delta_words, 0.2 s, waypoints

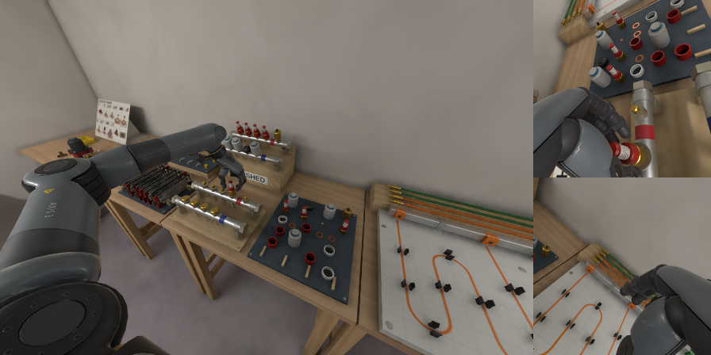R 470 175 101, 0 100 -1, 38 1 93, 96, tips 17 -13 122, 29 106 123, 6 107 125, -18 107 121. L -143 446 565, -19 98 0, -98 -19 -5, 34, tips 17 -21 124, 26 -73 125, 6 -72 125, -13 -40 66. Base. Head 22 36. Camera 578, 0 58 81, 100 0 0

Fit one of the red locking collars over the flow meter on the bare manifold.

R right 0 tipaway 0 L up 20 open 8t499504500i501496500m500496500r500500501
